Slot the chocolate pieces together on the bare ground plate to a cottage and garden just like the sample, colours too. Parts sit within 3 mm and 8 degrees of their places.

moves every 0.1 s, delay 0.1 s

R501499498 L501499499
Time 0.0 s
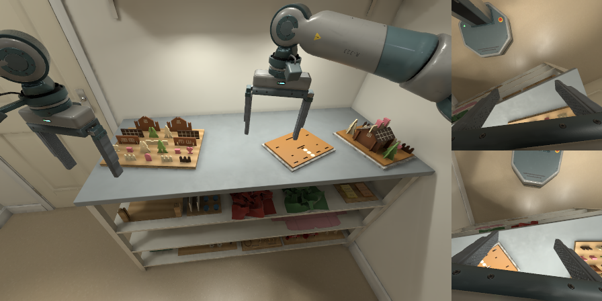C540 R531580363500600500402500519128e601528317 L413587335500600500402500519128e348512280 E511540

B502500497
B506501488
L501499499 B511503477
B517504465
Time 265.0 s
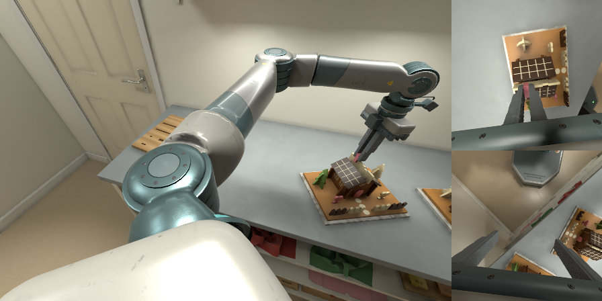C542 R627578274500600500464500593128e626527190 L612614363499600499510499400011e529547383 E569543

L499500498
hold
hold
L500500499500500500513
hold
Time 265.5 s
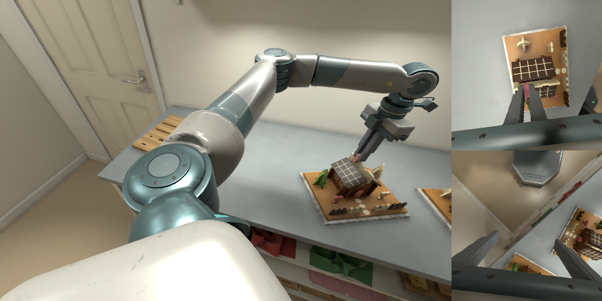C542 R627578274500600500464500593128e626527190 L612614363500600500510500400011e529547383 E569543

hold
hold
L499493498
L499483498
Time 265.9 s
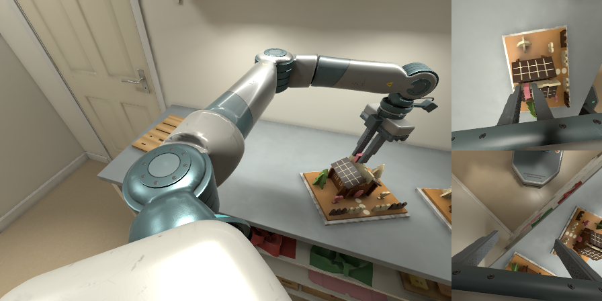C542 R627578274500600500464500593128e626527190 L612614363500600499510499400024e529547383 E569543

L494473499
L483465502500501500500
L467468507501502500500
L450479512501504500500
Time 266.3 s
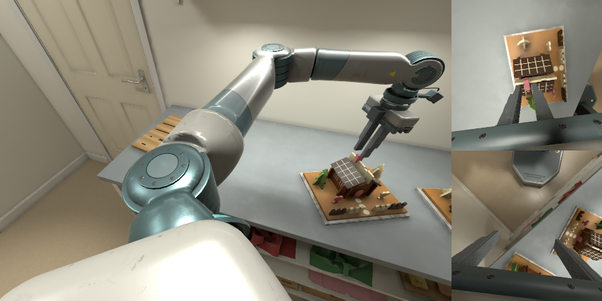C542 R627578274500600500464500593128e626527190 L609606364500600499509499400024e528544383 E569543

L437493515500505501500
L431504516500506501500
L429509516499507501500
L429513516500508501500e434508515
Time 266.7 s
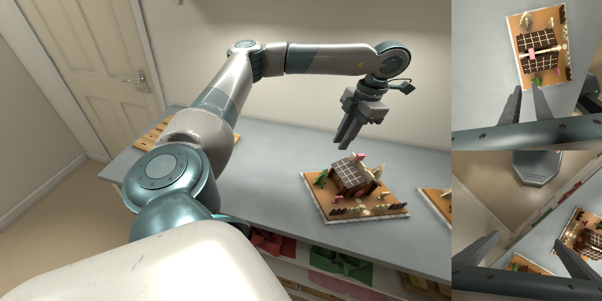C542 R627577274500600500464500593128e626527190 L590604369500600500504500400024e511544390 E569543

L429513516500508501500
L430514516500509501500
L430514516499509500500
L430514516499509500500
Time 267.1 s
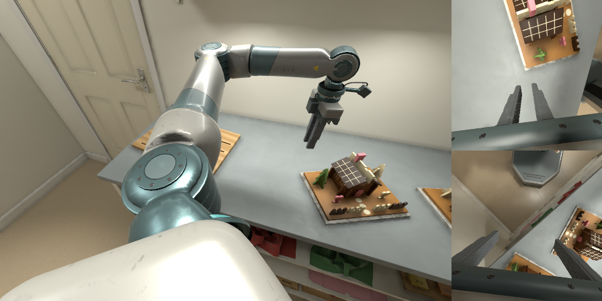C542 R628577274500600500464500593128e626526190 L568608375500600500494500400024e488546395 E569543

L429514516500509500500
L429514516500510501500
L429514516500510501500
L430514516500510501500
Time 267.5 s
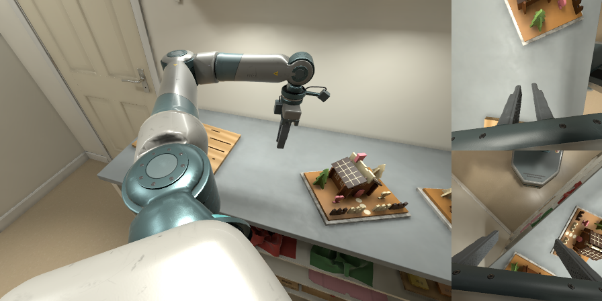C542 R628577274500600500464500593128e626526190 L545613380500600500483500401024e464551394 E569543

L430513516500509501500
L430513516500509501500
L429513516500509501500
L430513516500509500500e435508466
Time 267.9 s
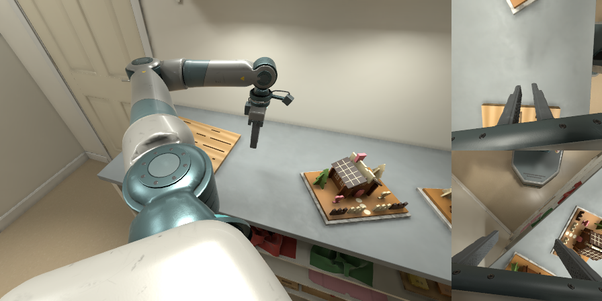C542 R628577274500600500464500593128e626527190 L522618386500600500473500404024e440554387 E569543

L430514516500509500500e439509464
L430514516500508500500
L430515516500507500500
L430515516501507501500
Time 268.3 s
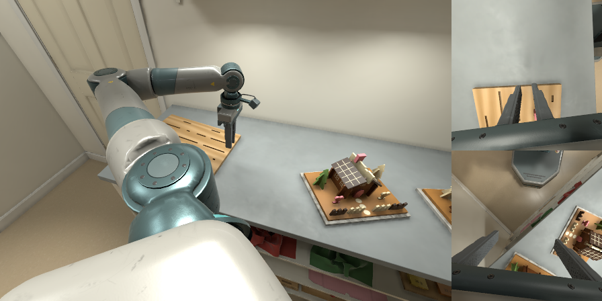C542 R628578274500600500464500593128e627527190 L499623392500600500463500407024e419557375 E569543

L433516515501506501500e456503460
L439517514501505501500e464506464
L450518511500504500500
L465519508
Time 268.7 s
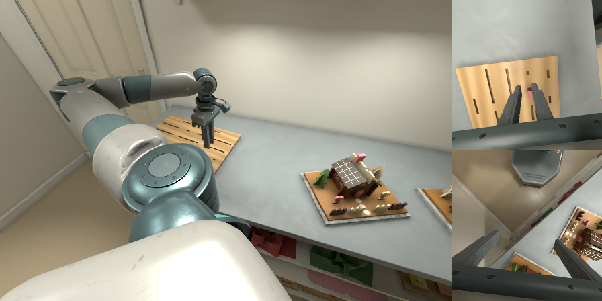C542 R628578274500600500464500593128e627527190 L478629397500600500457500410024e403558362 E569543

L478517505
L489510502
hold
hold
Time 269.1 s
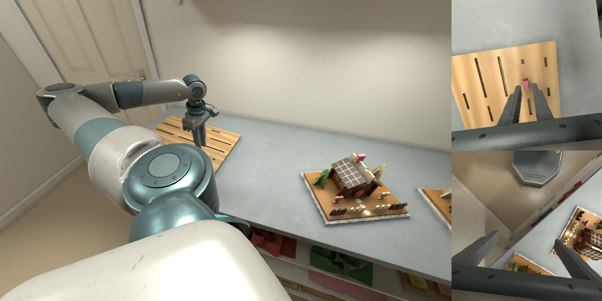C542 R628578274500600500464500593128e627527190 L471634399500600500456500410024e398559356 E569543

hold
L500505499
L501511500501500500500
L501518500
L500522500e504505504
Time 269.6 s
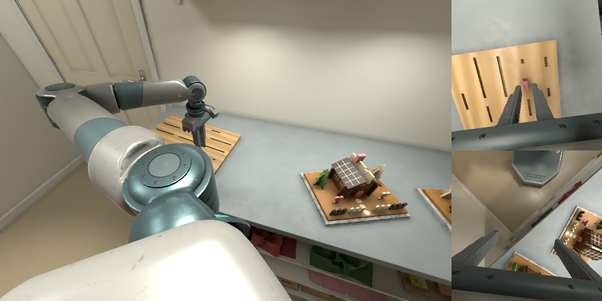C542 R628578274500600500464500593128e627527190 L471636400500600500456500410024e398559356 E569543

L500520499e503506503
L500515499
hold
hold
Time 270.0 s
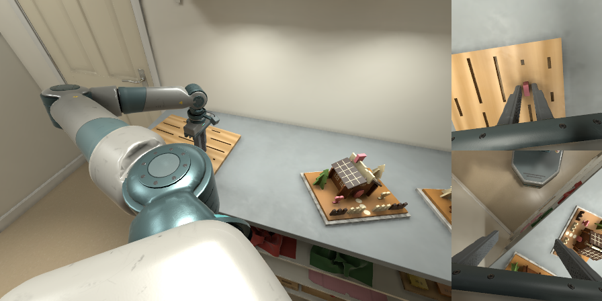C542 R628577274500600500464500593128e627527190 L471643400500600500456500410024e399560357 E569543

hold
hold
L499499499500500500483
hold
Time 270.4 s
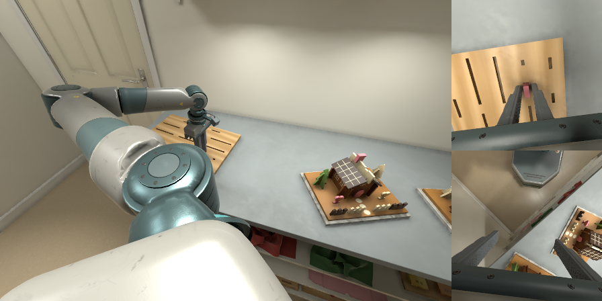C542 R628577274500600500464500593128e627527190 L471643400500600501456500410022e399560357 E569543

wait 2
L500498498
L500492498
L501484498
L506474497
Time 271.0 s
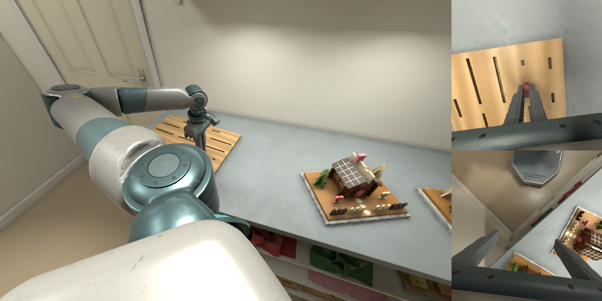C542 R628577274500600500464500593128e627527190 L471642400500600501456500410011e399560357 E569543

L515467494500499500500e508497509
L532467488500498500500e517497519
L548470483500496500500e527499529
L559476479500495500500
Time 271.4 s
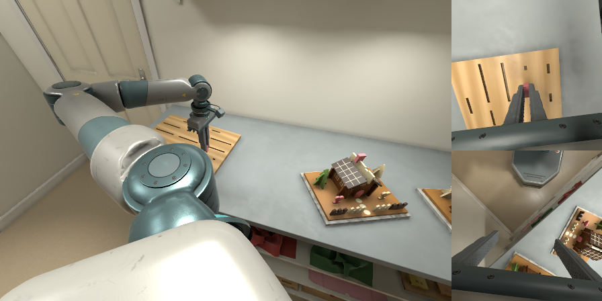C542 R628577274500600500464500593128e627527190 L478633398500600501457501410011e401559359 E569543

L565480477500494500500
L566482476500494500500
L566483476500493500500
L566484475500493500500
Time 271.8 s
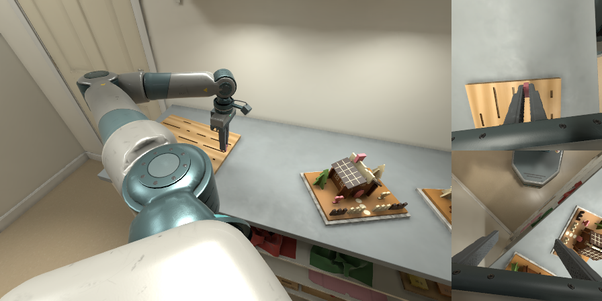C542 R628578274500600500464500593128e627527190 L499626391499600501463501407011e414557371 E569543

L567484475500492499500
L567484475500492499500
L567484476500491499500
L567484476500491499500
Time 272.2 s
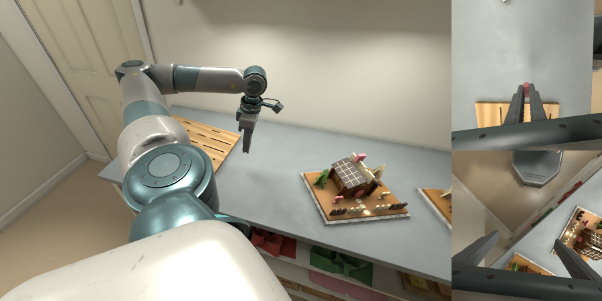C542 R628578274500600500464500593128e627527190 L521621383499600501472501404011e433555384 E569543

L566484476500491500500
L566484475500491500500e575490518
L566484476500490500500e576487514
L567483476500490499500
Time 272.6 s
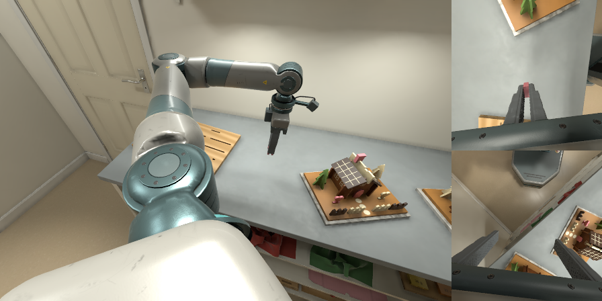C542 R628578274500600500464500593128e626527190 L542617376499600501482500402011e457552392 E569543

L567483476500491499500
L567483476500491499500
L566484475500491499500
L566484475500491499500
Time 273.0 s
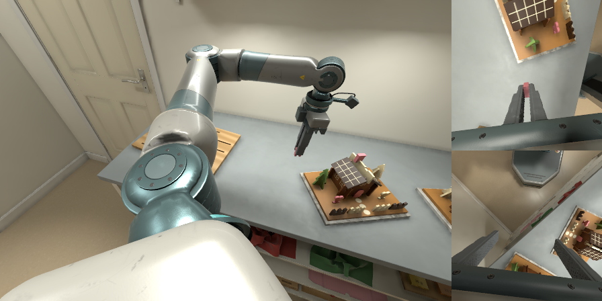C542 R628577274500600500464500593128e626527190 L564611369499600500493500400011e481548395 E569543

L567484476500492499500
L567484476500493499500e571487484
L567484476500493499500
L567485476501493499500
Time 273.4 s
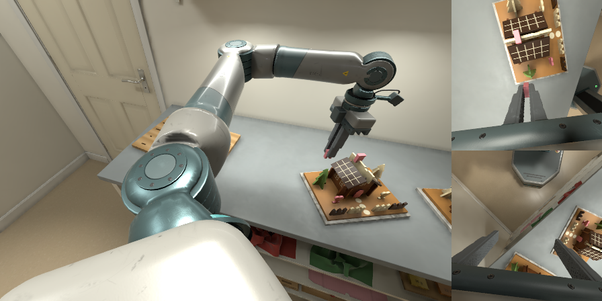C542 R628577274500600500464500593128e626527190 L587607361499600499502500400011e505544392 E569543

L565487476501494499500
L558494478501495499500
L548502482
L531509488500498499500
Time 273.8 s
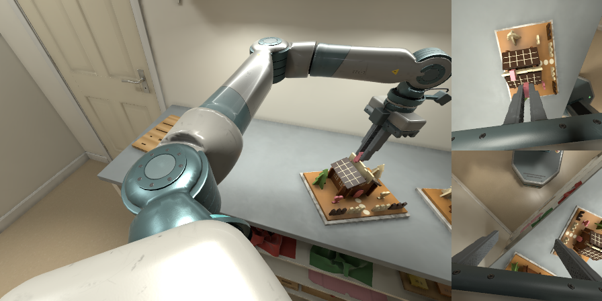C542 R627578274500600500464500593128e626527190 L607604354499600500509500400011e526541384 E569543

L516512493
L505510497
hold
hold
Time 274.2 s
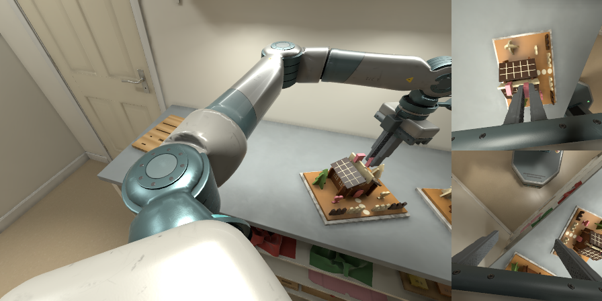C542 R627578274500600500464500593128e626527190 L613607352500600500510500401011e533542380 E569543

hold
hold
hold
hold
hold
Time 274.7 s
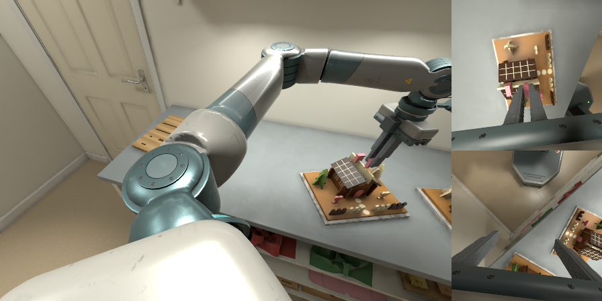C542 R627578274500600500464500593128e626527190 L613608352500600500510500400011e533543380 E569543

L499499499
L499501499
L499503499
L499504499
L500505499
L500506499
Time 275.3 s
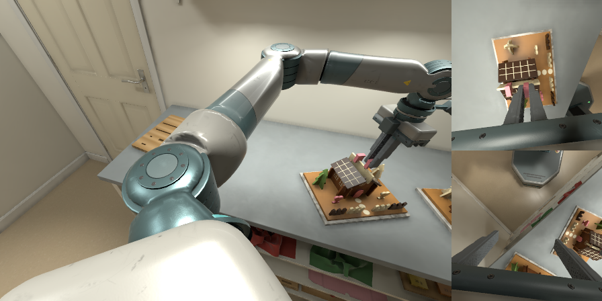C542 R627578274500600500464500593128e626527190 L613609352500600500510500400011e533543381 E569543

L500506498
L499506498
L499506498
L499506499
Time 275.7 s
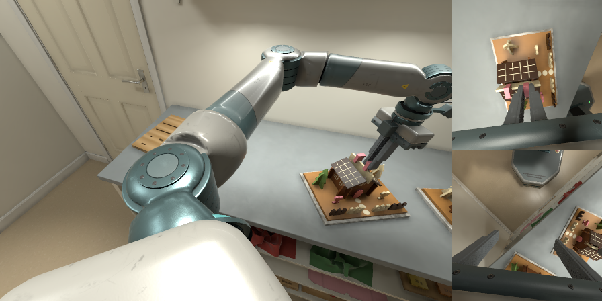C542 R627578274500600500464500593128e626527190 L613611352500600500510500400011e533545381 E569543

L499506499
hold
hold
hold
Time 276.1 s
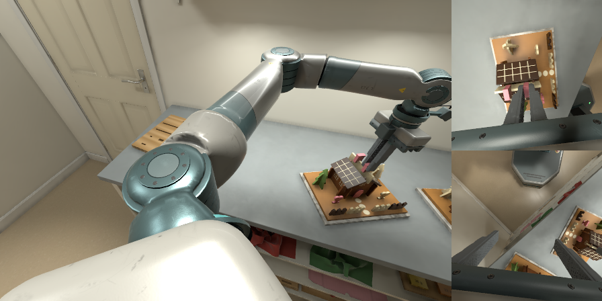C542 R627578274500600500464500593128e626527190 L613613352500600500510500400011e533546381 E569543

hold
L499500498500500500527
hold
hold
hold
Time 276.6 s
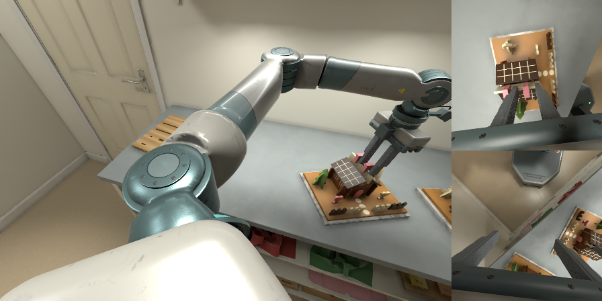C542 R627578274500600500464500593128e626527190 L613614352500600500510500400038e533546381 E569543

hold
L500494499
L500486499
L500475496e505487496
L500465492e507481494
L501457481
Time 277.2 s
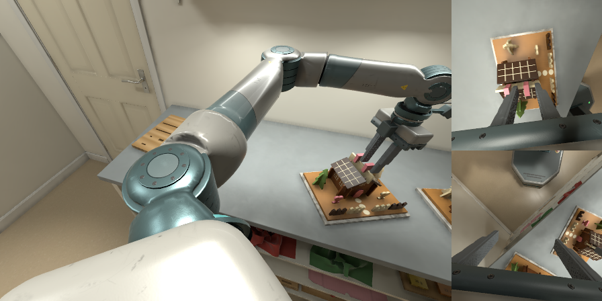C542 R627578274500600500464500593128e626527190 L613611352500600500510500400038e533544381 E569543

L502454469
L503454458
L504456451
L504461450
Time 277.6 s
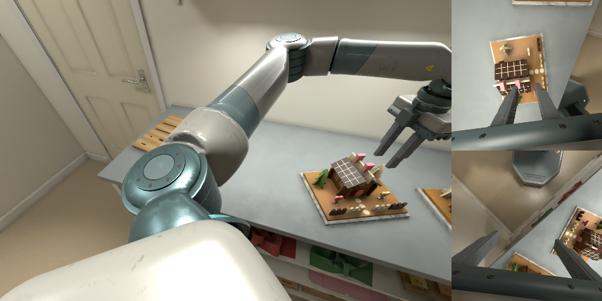C542 R627578274500600500464500593128e626527190 L614597344500600500510500401038e536536378 E569543

L504468452
L502480461
L501492471
L500500482
